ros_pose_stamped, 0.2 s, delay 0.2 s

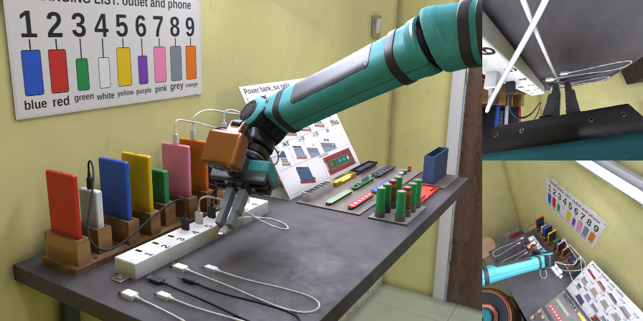R 592 179 67, -26 69 -68, -94 -35 1, 11. Base. Camera -55 753 384, 71 -67 -23, -69 -73 -1
pose: {position: {x: 0.5920, y: 0.1786, z: 0.0666}, orientation: {x: -0.751, y: 0.524, z: 0.332, w: 0.227}}
gripper: {position: 0.0107}
base: {forward: 0.0000, left: 0.0000, turn_left: 0.000}

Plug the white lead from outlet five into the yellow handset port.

pose: {position: {x: 0.6173, y: 0.1949, z: 0.1561}, orientation: {x: -0.777, y: 0.582, z: 0.194, w: 0.145}}
gripper: {position: 0.0000}
base: {forward: 0.0000, left: -0.0001, turn_left: 0.000}
